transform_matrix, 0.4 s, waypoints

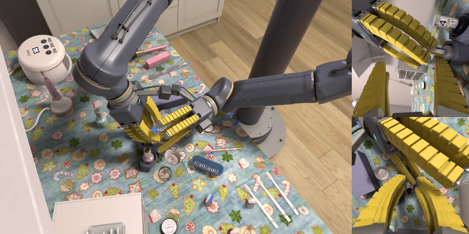R 737 -76 74, -20 34 -92, 86 51 0, 25. L 758 -43 98, 97 -23 2, -4 -26 -97, 105. Camera 976 173 646, -45 -33 -83, -61 79 2
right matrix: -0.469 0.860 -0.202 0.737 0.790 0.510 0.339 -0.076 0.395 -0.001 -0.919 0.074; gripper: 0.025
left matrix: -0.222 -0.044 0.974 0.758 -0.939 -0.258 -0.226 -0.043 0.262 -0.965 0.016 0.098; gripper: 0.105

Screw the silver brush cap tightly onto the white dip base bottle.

right matrix: -0.471 0.858 -0.203 0.737 0.791 0.513 0.335 -0.077 0.391 -0.003 -0.920 0.073; gripper: 0.011
left matrix: -0.220 -0.051 0.974 0.756 -0.945 -0.237 -0.226 -0.043 0.242 -0.970 0.004 0.089; gripper: 0.108
